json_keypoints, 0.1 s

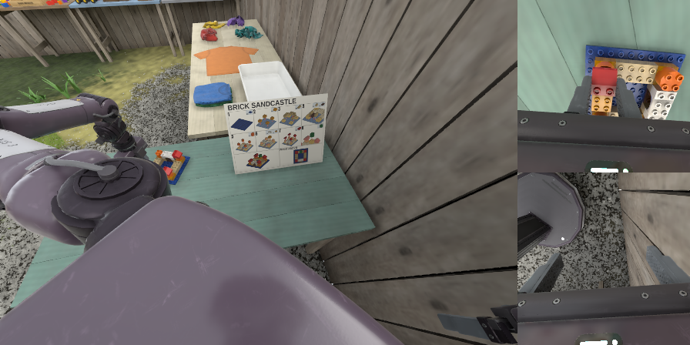R 315 -266 286, 0 0 -100, 70 -71 0, 110. L 143 698 70, 0 0 -100, 88 47 0, 30. Base. Head 39 55. Camera 108 47 659, 44 36 -82, 63 -78 0
{"right": {"points": [315.1, -265.7, 405.8, 269.5, -219.4, 285.7, 361.0, -311.8, 285.8]}, "left": {"points": [143.2, 698.0, 190.0, 165.3, 709.9, 70.0, 120.9, 686.3, 70.0]}, "base": [0.0, 0.0, 0.000], "head": [0.684, 0.967]}

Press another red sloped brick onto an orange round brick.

{"right": {"points": [315.0, -266.4, 405.6, 269.5, -220.2, 285.6, 361.0, -312.5, 285.7]}, "left": {"points": [143.3, 698.0, 184.8, 152.2, 703.0, 64.8, 134.3, 693.5, 64.8]}, "head": [0.682, 0.967]}
